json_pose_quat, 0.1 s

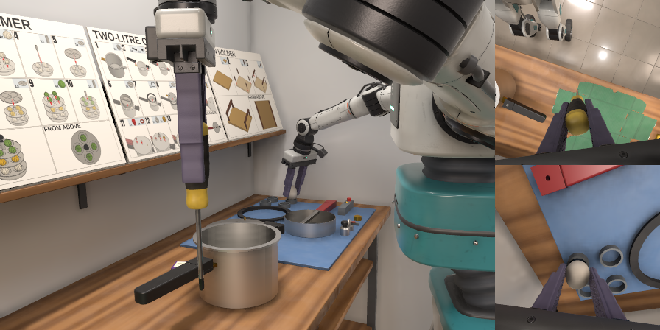R 450 -754 49, 26 -20 -95, 60 80 0, 42. L 382 330 328, 0 0 -100, -26 97 0, 29. Base. Camera 194 789 412, 26 -95 -16, -97 -26 -3
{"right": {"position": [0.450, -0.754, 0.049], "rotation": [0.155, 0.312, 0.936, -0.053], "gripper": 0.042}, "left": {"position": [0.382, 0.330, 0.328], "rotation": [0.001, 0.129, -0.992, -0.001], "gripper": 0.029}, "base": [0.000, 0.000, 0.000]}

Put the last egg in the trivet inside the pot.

{"right": {"position": [0.447, -0.747, 0.075], "rotation": [0.155, 0.308, 0.937, -0.052], "gripper": 0.040}, "left": {"gripper": 0.000}}
